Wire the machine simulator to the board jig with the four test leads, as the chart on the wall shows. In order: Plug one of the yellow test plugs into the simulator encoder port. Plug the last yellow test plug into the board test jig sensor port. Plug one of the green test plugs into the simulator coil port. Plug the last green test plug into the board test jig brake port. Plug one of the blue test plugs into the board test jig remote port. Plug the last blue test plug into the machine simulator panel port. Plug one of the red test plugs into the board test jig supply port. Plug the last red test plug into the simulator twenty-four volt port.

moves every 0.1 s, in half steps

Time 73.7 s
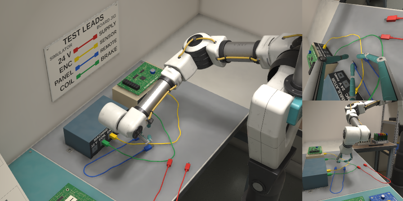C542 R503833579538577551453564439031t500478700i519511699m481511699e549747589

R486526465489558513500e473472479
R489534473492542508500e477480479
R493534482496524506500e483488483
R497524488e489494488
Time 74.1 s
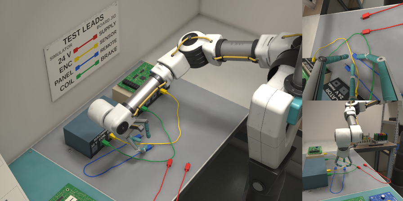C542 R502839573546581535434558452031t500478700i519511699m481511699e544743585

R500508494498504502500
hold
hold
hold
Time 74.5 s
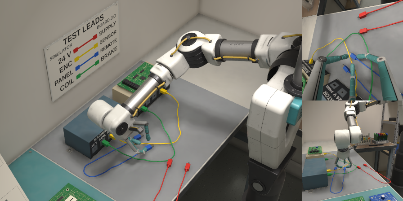C542 R502840572546582533433557453031t500478700i519511699m481511699e544742585

R510514506500498500500t500501500
R519528511500496500500t500507498i493496498m507496498
R519534511t500502500i498499500m502499500
R512528507500496500500t500504499i495497499m505497499
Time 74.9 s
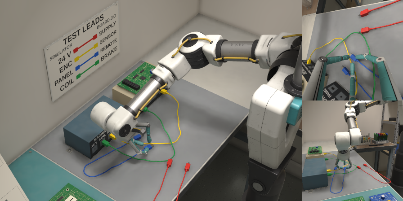C542 R504844574546582534434557451022t500483699i515509698m485508698e545745586

R506522502t500510497i488493496m512493496
R504516498t500503501i498499501m502499501
Rt500501502i503503502m497503502
Rt500500502
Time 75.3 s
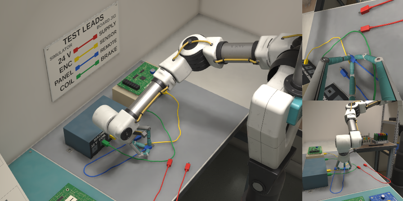C542 R505848575546582534434557451017t500486699i514507699m486507699e546746585

Rt500505500
R500498498t500502499i497498499m503499499
Rt500507497i490494497m510494497
hold
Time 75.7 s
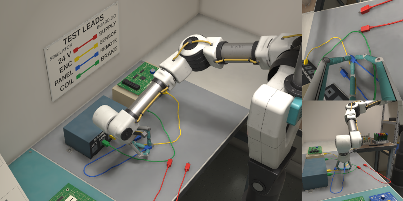C542 R505848575546582534434557451014t500489699i513507699m487507699e546746585

Ri491495497m509495497
Rt500507498i490495496m510495496
Rt500507498i489495496m512495496
Rt500508497i487494495m513494495
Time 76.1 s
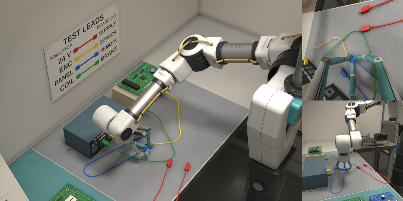C542 R505848575546582535435557451011t500491698i512505699m488506699e546746585

Rt500509497i486493495m514493495
Rt500510497i485493494m515493494
Rt500510497i483492494m517492494
Rt500511497i482492493m518491493
Rt500512496i481491492m519491492
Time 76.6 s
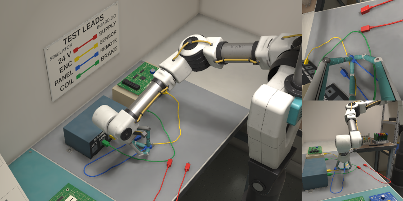C542 R505847575546582535435557451009t500493697i512505699m488505699e546746585

R500498492t500513495i479490491m521490491
R499494488t500514494i478489490m522489490
R497490480t500515495i476489490m524488490
R497486478t500514495i475489489m525488489
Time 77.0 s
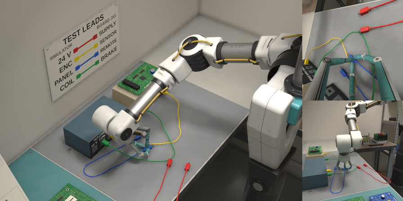C542 R504847573546582535435557451005t500498695i511503698m488504699e545746585

R497482478t500512496i474489488m527488488
R497474484
R502462494
R506452506502498500500
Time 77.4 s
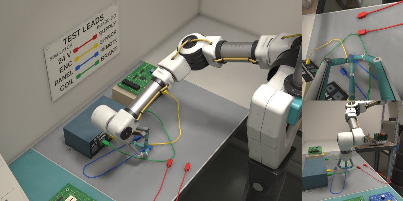C542 R504843571545582535434557451004t500499695i511503698m488504699e545744585

R517444523502486498500e512460537
R528440541504470496500e514438547
R537450554504456494500e516426551
R541462556506446494500e520432549
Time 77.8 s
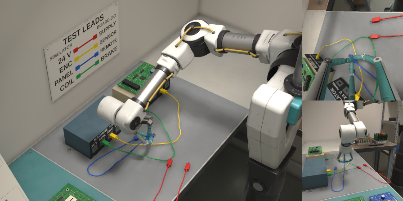C542 R507833578541581543444559442003t500499695i511503698m488504699e547735593

R541476556506442494500e528448549
R539482556508440494500e534456548
R539488558508440496500e545472552
R539490560508440496500e553480554
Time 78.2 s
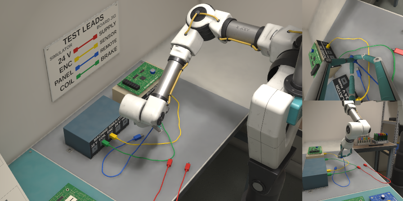C542 R513830590524578558470563428003t500499695i511503698m488504699e553726602

R539494560508440498500
R539498560508440498500
R537500560510440500500e577492558
R535504562508440500500e601512565
